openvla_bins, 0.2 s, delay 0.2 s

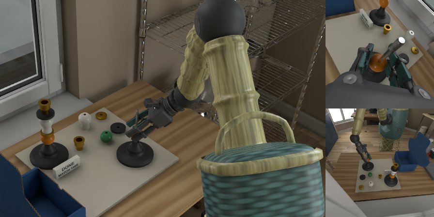R -96 73 1659, -76 51 40, 1 -62 79, 42. Camera 1191, 7 -80 -60

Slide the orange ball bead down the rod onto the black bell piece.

128 129 129 128 128 128 75
